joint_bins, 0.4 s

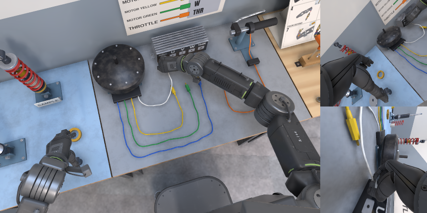R joints 65 18 -71 60 79 -32 -76, 705 -21 805, 70 1 -71, -1 100 -1, 0, tips 15 29 89, 16 45 91, 6 37 59, -8 34 52, -18 33 47. L joints 134 96 -111 135 80 -81 39, 393 347 1002, 0 0 -100, -100 0 0, 81, tips 13 10 103, 18 -89 104, 3 -90 105, -11 -90 102, -24 -88 86. Torso joints 629. Base. Camera 214 116 1678, 33 -7 -94, -28 -96 -3

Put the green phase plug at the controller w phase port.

133 154 127 178 108 114 169 31 128 124 129 127 137 129 128 128 130 128 128 129 128 128 129 128 129 128 129 128 128 128 255 128 128 128 128 128 128 128 128 128 128 128 128 128 128 128 128 128 128 128
